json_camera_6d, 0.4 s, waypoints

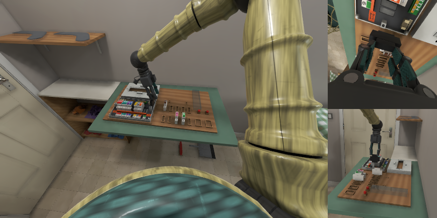R -65 -97 722, 28 69 66, 14 -71 69, 44. Base. Head -12 46. Camera 628, 0 -69 -72
{"arm": {"position": [-0.065, -0.097, 0.722], "rotation": [-0.949, 0.104, 0.297, 0.138, -0.712, 0.689], "gripper": 0.044}, "base": [0.000, 0.000, 0.000], "head": [-0.209, 0.802]}

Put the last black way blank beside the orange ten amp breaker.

{"arm": {"position": [-0.123, -0.063, 0.747], "rotation": [-0.951, 0.099, 0.292, 0.137, -0.712, 0.689], "gripper": 0.034}, "base": [0.000, 0.000, 0.000], "head": [-0.209, 0.802]}
